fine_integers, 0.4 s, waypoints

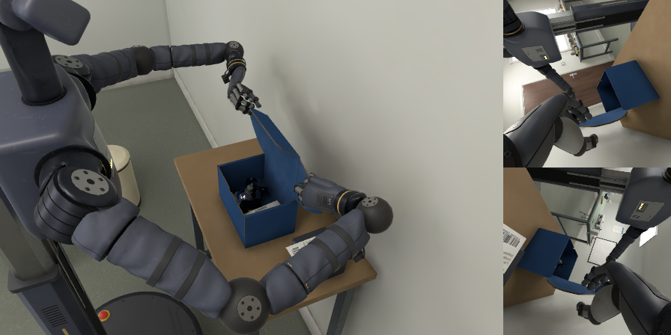R 583 -164 1048, 44 77 -47, -87 49 -1, 30, tips 15 24 124, 24 69 125, 7 69 125, -10 40 66, -21 38 59. L 582 249 1048, 45 -76 -47, 86 51 0, 29, tips 15 -25 124, 21 -69 125, 4 -69 125, -13 -70 121, -28 -72 109. Base. Camera 170 -749 1738, 28 70 -66, 93 -38 0
58350,-16351,104826,-10715,18342,6350,2966,1488,2438,12392,2358,6916,12523,660,6892,12520,-1009,4037,6573,-2139,3849,5938,58162,24891,104794,10514,18411,-6318,2948,1530,-2460,12442,2132,-6869,12544,440,-6948,12483,-1264,-6979,12112,-2774,-7187,10947,0,0,0

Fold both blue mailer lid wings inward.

58342,-15107,103117,-10699,18346,6355,1950,1488,2739,12392,2357,6314,12523,659,6138,12521,-1014,4022,6540,-2057,3863,5878,58022,23649,103129,10418,18363,-6245,1725,1538,-3089,12441,2132,-6116,12546,441,-6345,12485,-1263,-6373,12111,-2783,-6307,10949,5,-1,-4
